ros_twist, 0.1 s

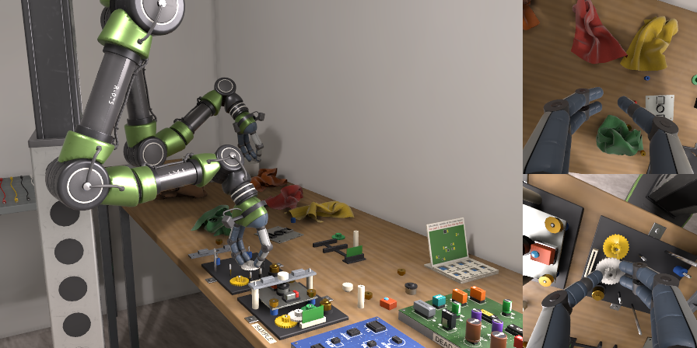R 286 -224 859, 0 1 -100, -57 82 1, 23, tips 0 -19 146, 12 21 147, -12 21 147. L 466 289 1005, 27 5 -96, 29 -96 3, 20, tips 0 20 146, 12 -18 147, -12 -18 147. Base. Camera -59 -1327 1330, 31 92 -22, 95 -32 -2

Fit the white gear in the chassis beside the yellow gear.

right_twist: {linear: {x: 0.001, y: -0.002, z: -0.004}, angular: {x: -0.01, y: 0.04, z: 0.01}}
right_gripper: {position: 0.008}
right_thumb: {thumb_x: 0.000, thumb_y: 0.000, thumb_z: 0.000}
right_index: {index_x: 0.000, index_y: 0.000, index_z: 0.000}
right_middle: {middle_x: 0.000, middle_y: 0.000, middle_z: 0.000}
left_twist: {linear: {x: 0.004, y: 0.001, z: -0.002}, angular: {x: 0.00, y: 0.00, z: 0.00}}
left_gripper: {position: 0.020}
left_thumb: {thumb_x: 0.000, thumb_y: 0.000, thumb_z: 0.000}
left_index: {index_x: 0.000, index_y: 0.000, index_z: 0.000}
left_middle: {middle_x: 0.000, middle_y: 0.000, middle_z: 0.000}
cmd_vel: {linear: {x: 0.000, y: 0.000}, angular: {z: 0.00}}
